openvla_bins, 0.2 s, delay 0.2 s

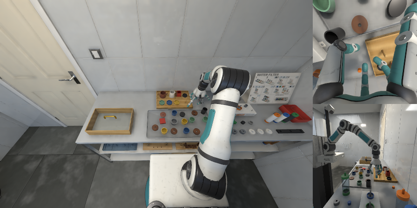R 361 -30 953, -1 63 77, -36 -72 59, 50, tips 0 -33 146, 111 -36 131, 19 26 146, -19 27 146, -111 -36 130. Base. Camera 821, 0 -64 -77

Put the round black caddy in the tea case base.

151 144 120 128 133 135 85 128 128 128 128 128 128 128 128 128 128 128 128 128 128 128 128 128 128
